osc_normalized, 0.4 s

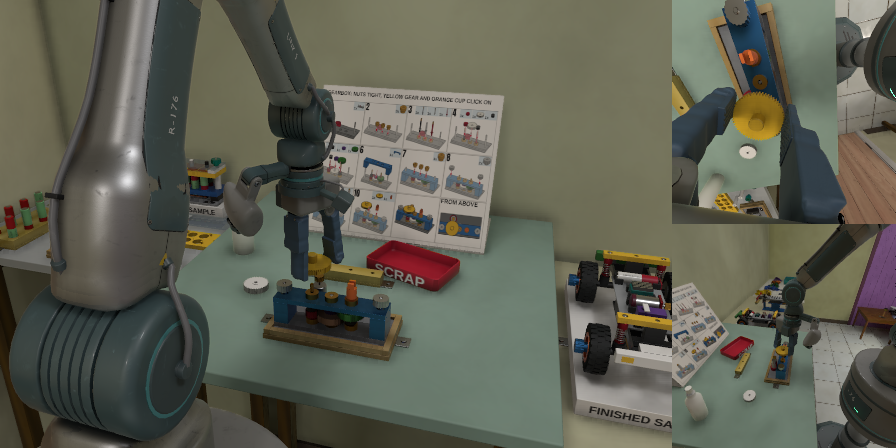R 424 -166 131, -1 2 -100, -64 77 2, 57. Base. Camera -412 -162 579, 91 -6 -40, -7 -100 0

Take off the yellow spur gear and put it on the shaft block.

[0.421, -0.134, 0.124, 0.001, 0.000, 0.154, -0.18, 0.000, 0.000, 0.000]
